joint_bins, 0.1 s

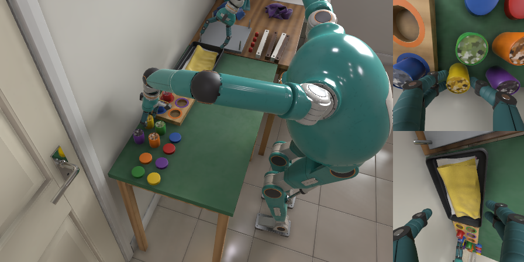R joints 109 98 -85 118 97 -49 -131, 533 -271 137, 40 32 -86, -92 14 -38, 100, tips 0 -59 146, 12 58 147, -12 57 147. L joints 130 56 -124 78 -67 51 128, 648 232 43, 20 -1 -98, 1 100 0, 37, tips 0 28 146, 12 -26 147, -12 -26 147. Torso joints 390. Base. Camera 181 1010 1009, 21 -62 -76, -94 -33 1

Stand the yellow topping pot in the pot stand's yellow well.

128 128 128 128 128 128 128 202 128 128 128 128 128 128 128 128 128 128 128 128 128 128 128 128 40 128 123 126 128 132 127 128 131 127 128 128 128 128
